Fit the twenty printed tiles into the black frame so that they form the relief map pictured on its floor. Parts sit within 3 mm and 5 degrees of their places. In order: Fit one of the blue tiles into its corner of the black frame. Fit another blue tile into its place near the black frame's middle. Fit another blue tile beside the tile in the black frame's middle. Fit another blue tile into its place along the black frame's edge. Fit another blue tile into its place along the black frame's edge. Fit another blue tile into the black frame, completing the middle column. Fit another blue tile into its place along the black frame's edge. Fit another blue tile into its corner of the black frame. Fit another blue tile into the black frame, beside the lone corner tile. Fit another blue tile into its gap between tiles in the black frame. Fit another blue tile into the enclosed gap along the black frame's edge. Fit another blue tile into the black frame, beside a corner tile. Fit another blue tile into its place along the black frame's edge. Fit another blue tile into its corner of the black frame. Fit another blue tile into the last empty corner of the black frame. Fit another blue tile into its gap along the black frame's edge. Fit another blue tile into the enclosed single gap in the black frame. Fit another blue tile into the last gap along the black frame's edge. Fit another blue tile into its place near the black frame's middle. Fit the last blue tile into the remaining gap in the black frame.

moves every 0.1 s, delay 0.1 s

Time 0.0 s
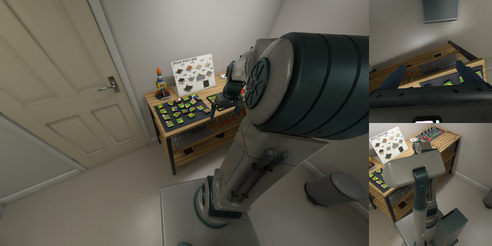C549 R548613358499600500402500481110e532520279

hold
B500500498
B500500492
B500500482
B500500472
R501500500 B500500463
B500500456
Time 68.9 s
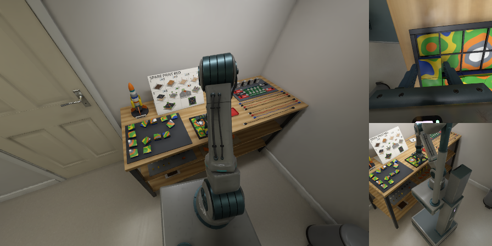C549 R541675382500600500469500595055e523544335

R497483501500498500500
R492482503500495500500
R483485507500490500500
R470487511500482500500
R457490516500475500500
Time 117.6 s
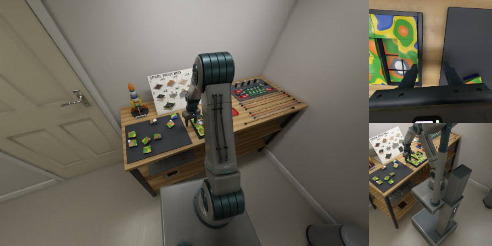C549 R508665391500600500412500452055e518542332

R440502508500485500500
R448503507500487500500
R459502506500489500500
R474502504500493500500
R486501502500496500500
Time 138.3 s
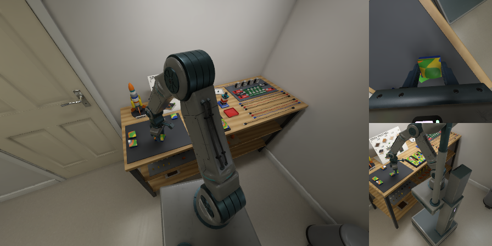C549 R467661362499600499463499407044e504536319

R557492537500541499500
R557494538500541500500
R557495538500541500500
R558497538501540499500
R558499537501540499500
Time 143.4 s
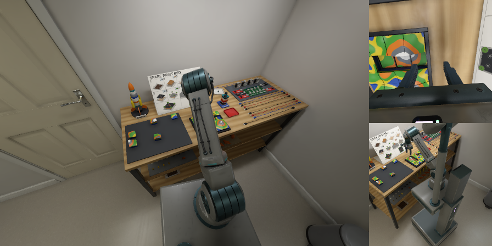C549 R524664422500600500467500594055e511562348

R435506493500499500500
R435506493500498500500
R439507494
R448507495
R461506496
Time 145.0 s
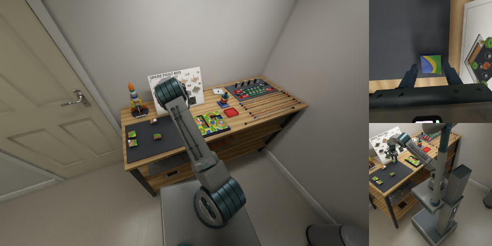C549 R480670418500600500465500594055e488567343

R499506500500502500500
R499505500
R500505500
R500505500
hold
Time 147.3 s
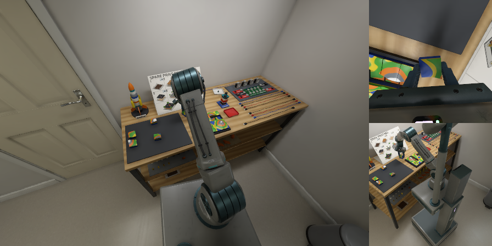C549 R506664417500600500428500570044e505558344

R569495498499464500500
R568498498499465500500
R568501497500465500500
R567503497500465501500e542502502
R558506498500469501500
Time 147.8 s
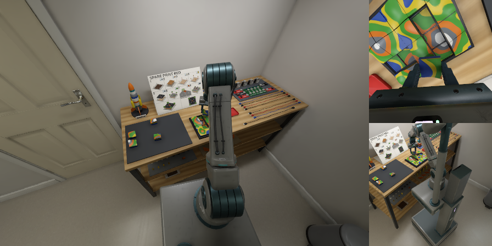C549 R543662416500600499401500510044e530554345

R547507499500475500500
R532507499500483500500
R519507499500490500500
R508504500500495500500
hold
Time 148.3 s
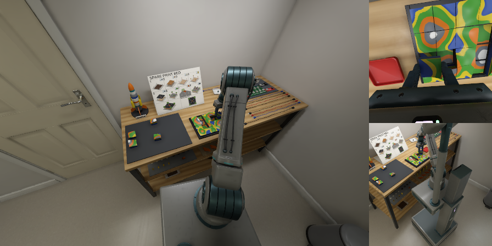C549 R566665415499600499405498470044e545558346

hold
hold
hold
R500503500501499499500
R500505500501498499500
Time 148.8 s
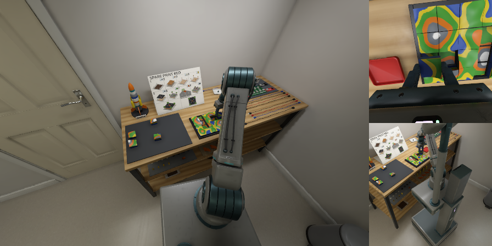C549 R566666415499600499405499468044e546558346

R500505499
R500505500
R500506500
R500506500
R500505500
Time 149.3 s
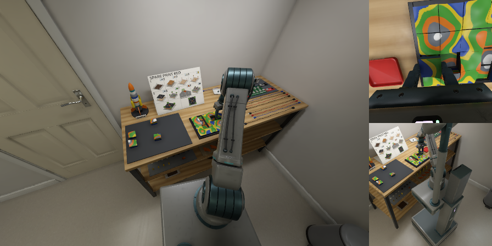C549 R566669415500600500406500467044e546559347

R500505500
R500505500
R500506500
R500506500
R500506500
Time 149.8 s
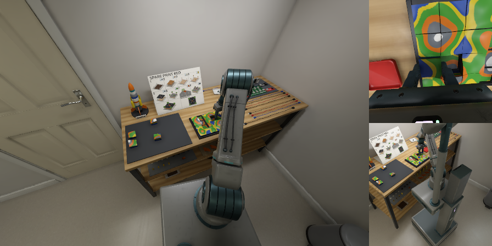C549 R566672415500600500406500467044e546560348

R500505500
R500505500
R500504500
hold
hold
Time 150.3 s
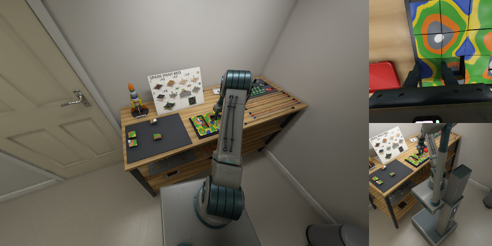C549 R566674415500600500406500467044e546562349

R499501500500500500511
hold
hold
hold
R501496500
R501487500
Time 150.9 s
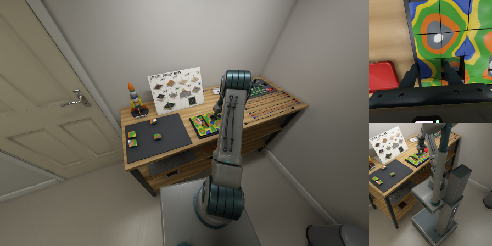C549 R566675415500600500406500467055e546562349

R498479499
R493479497
R485482494
R473486490
R462488486500501500500
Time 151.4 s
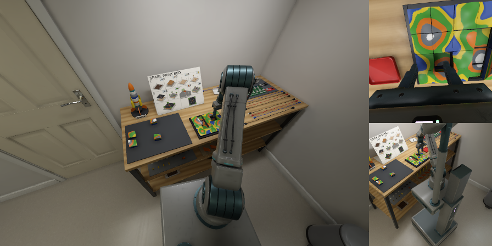C549 R563666413500600500406500467055e544556345

R451491481
R444494478500502500500
R441496478
R441498478
R442500478500501500500
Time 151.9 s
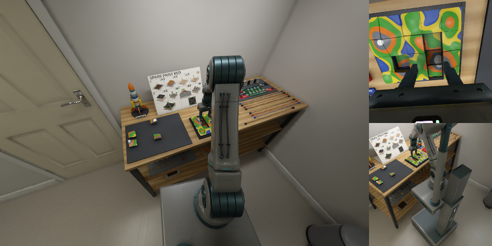C549 R533661402500600500405500469055e530546337

R442501477
R441503477499501500500
R442504478499502500500
R442505478
R442505478500501501500
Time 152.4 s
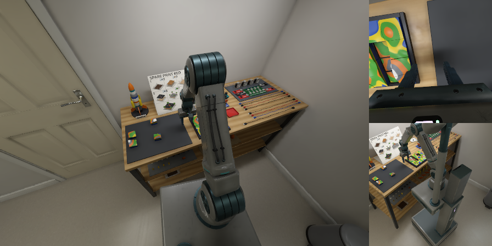C549 R505663391501600500404500471055e514542331

R441506478501501501500
R441506477
R441506477500501500500
R444505479
R452505481500501500500
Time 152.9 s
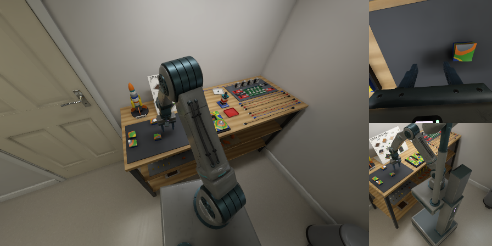C549 R470666378500600500404500474055e498543325

R461503485
R474502490
R485502494
R494501498500501501500
hold
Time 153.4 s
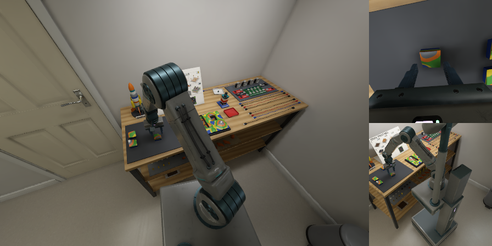C549 R454668372500600500403500475055e488546321

hold
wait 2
R500501500
R500504500
R500506500
R501506500
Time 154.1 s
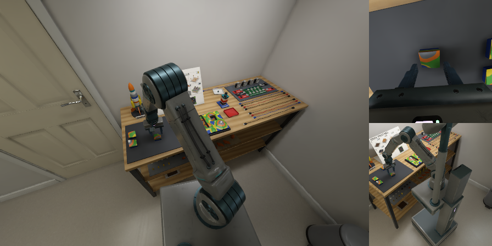C549 R454668372500600500403500475055e487546322

R501506500
R500506500
R500506500
R500505500500501500500
hold
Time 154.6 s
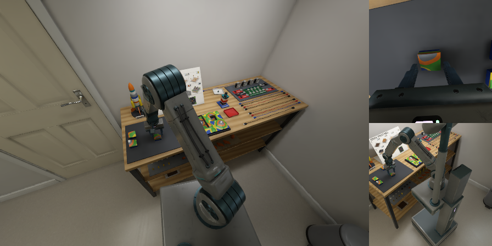C549 R454672372500600500403500475055e487548323

R500501500
hold
hold
R500500500500500500460
R500499500500500500460
R500499500500500500460
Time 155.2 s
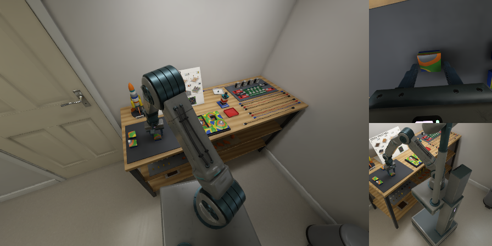C549 R454673372500600500403500476055e486548324

R500500500500500500490
R500500500500500500490
R500497500500500500490
R501493500
R506490501500504500500
R513489504500510500500
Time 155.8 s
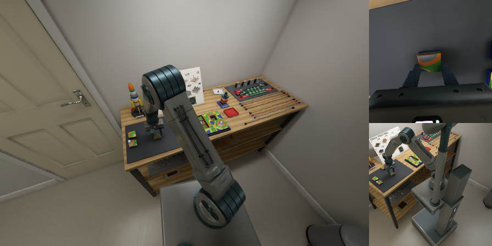C549 R454671372500600500403500476044e487547323

R524488509500521500500
R536487514500531500500
R548487517499540500500
R557488520500547500500
R560490522500551499500
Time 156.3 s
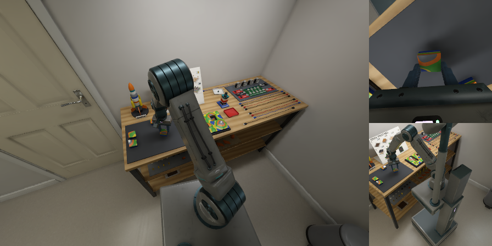C549 R470665378500600500402500522044e492543321

R560492522500552499500e508499505
R560493522500551500500e507502508
R560494521500551500500e508504511
R561496521500552499500e509508515
R560498522500552499500e508511518
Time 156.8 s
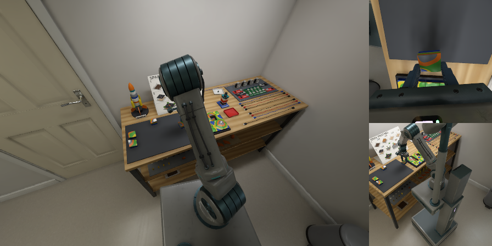C549 R502660389499600499463500593044e498543325

R559499522501551499500
R560501521501551499500
R560502521500551499500
R559503522500551499500
R553505519501545499500
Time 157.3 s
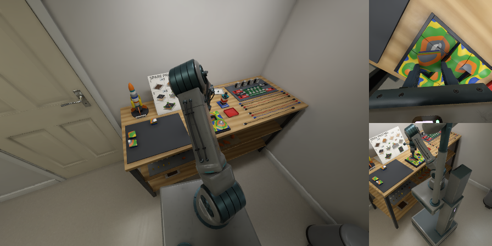C549 R535660401500600499556501583044e503551337

R544506515501537499500
R531504511500527500500
R519503507500517500500
R508502503
R502501500501502499500
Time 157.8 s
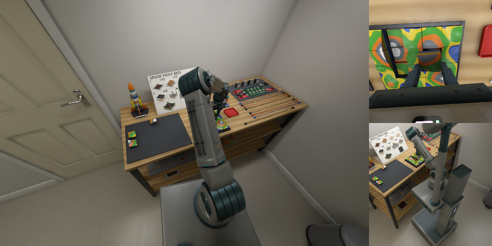C549 R556662408500600499594501534044e510561348

hold
R500499500500500500500
hold
hold
hold
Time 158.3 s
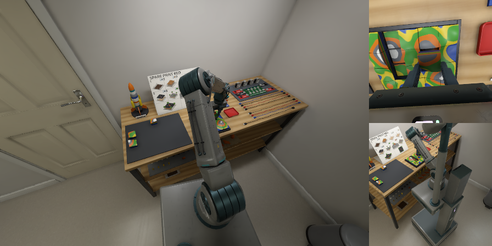C549 R556663409500600499595500532044e510561348

R500502500500500501500
R501504501
R501506501
R500506501
R500505500
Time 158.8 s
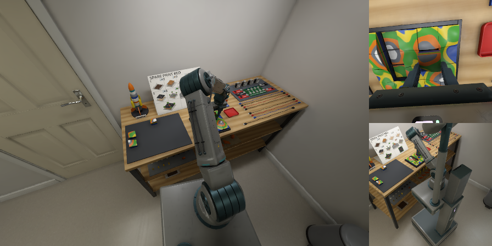C549 R557664409499600499595501532044e510562349

R500505500
R500506499
R500506499
R500506500
R500506500
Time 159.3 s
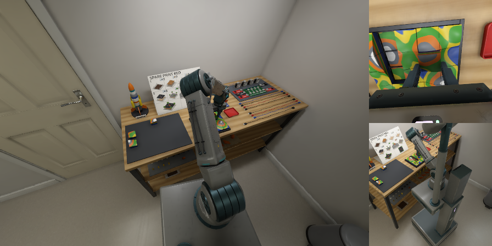C549 R557668409499600499595501532044e511564350

R500505500
R500505500
R500505500
R500504500
R500502500
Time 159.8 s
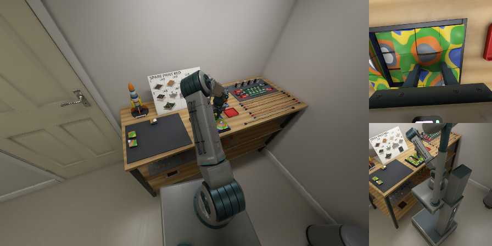C549 R557671409499600499595501532044e511565351

hold
hold
R500500500500500500510
R500500500500500500508
hold
hold
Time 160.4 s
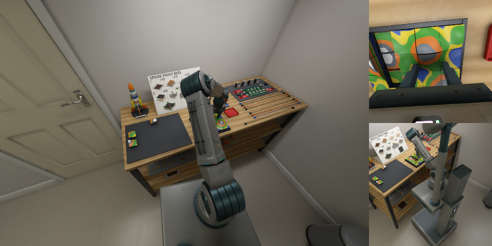C549 R557671409499600499595501532053e511566351

R500499500
R500497500
R500496500
R500497500
hold
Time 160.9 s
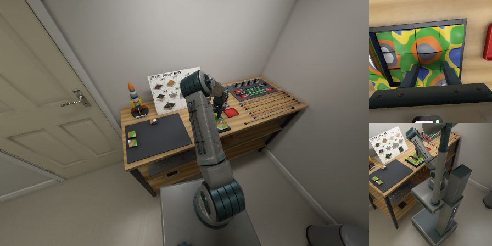C549 R557670409499600499595501532052e511565351

hold
R500499500500500500503
R500498500
R499496500
R495494498500497500500
R488493495500492500500
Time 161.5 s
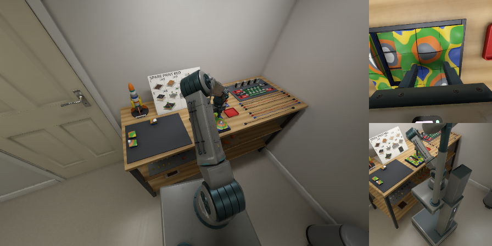C549 R556669409499600499595501532055e511565350

R475494490500484500500
R463494486500476500500
R452494482500468500500
R445494479500463501500
R441496477500462501500
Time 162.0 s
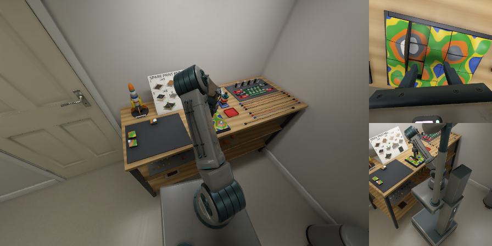C549 R544666404500600500581501558055e504556342

R440497477500462500500
R440497478500461500500
R441497478500461500500
R442498478500462500500
R441499477500462500500
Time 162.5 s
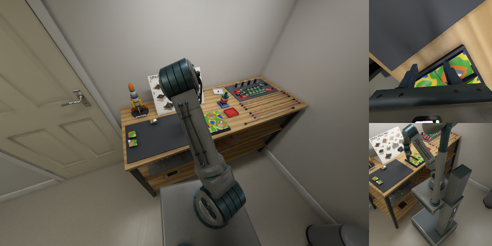C549 R508664391500600500514500599055e496546327

R440499477499461500500e485495482
R441500478499461500500e485497484
R441500478500462501500e486499486
R441501478500462501500
R441501477500462500500
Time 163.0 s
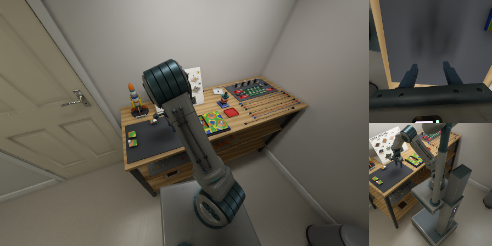C549 R476663379500600500444500583055e488543318

R441501478500461500500
R441502477499461500500
R441502478499462500500
R441503478500462500500
R442503478500462501500
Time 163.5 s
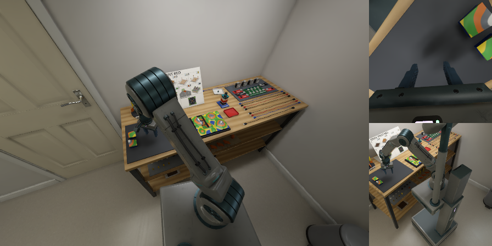C549 R444664367500600500403500524055e479546313

R449503480500467501500
R459502484500473500500
R471503489500481500500
R482503493500488500500
R493502498
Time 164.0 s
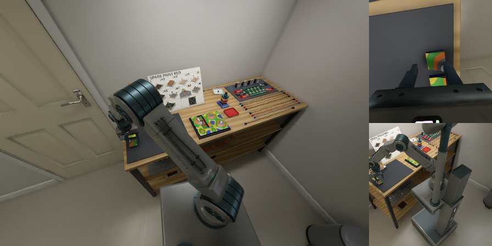C549 R420665358500600500404500471055e471553312

R498500499
hold
hold
R501501500
R501503500
R501504500
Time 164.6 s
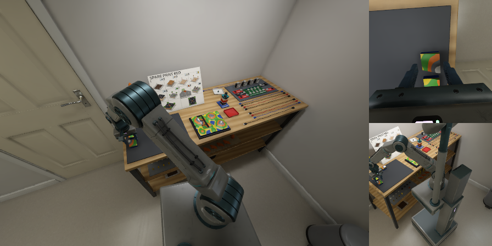C549 R417666356500600500407500464055e470553312

R500505500
R500506500
R500506500
R501505500
R501505499500501500500
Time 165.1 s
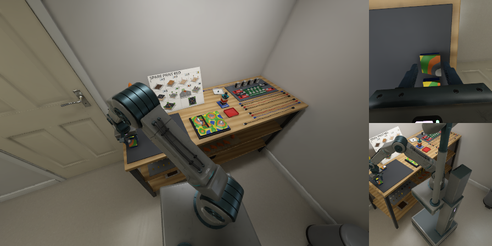C549 R417669356500600500407500464055e469555313

R500505499
R500506500
R500506500
R500506500
R500505500
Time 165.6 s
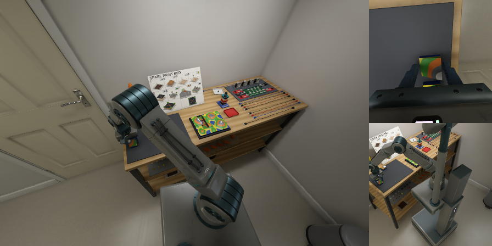C549 R417673356500600500406500465055e468556314

R500505500
hold
hold
hold
R500500500500500500460
R500500500500500500460
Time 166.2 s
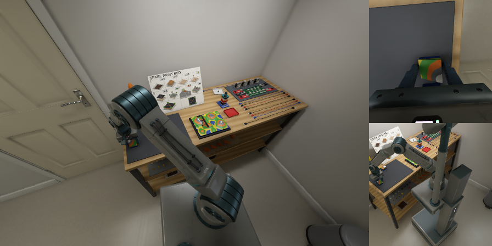C549 R417674356500600500406500465055e467557314

R500500500500500500460
R500500500500500500490
R500499500500500500490
R500496500500500500490
R503492501
R509489504500497500500
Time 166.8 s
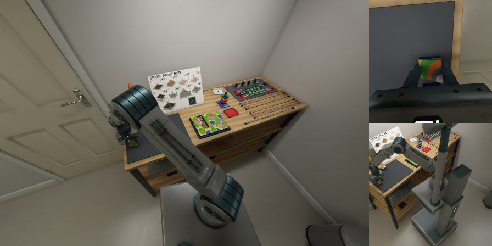C549 R417674356500600500406500465044e467557314

R518487510500493500500
R530487516499489500500
R542486522499484500500
R553487527500480500500
R559488530500478500500
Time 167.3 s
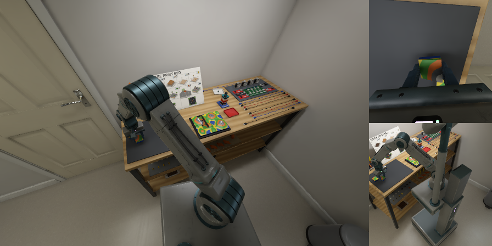C549 R430667363500600500413500450044e477550318

R560489531500477500500
R560490532500477500500
R560491531500477500500
R560492531500477500500
R560494531500477500500
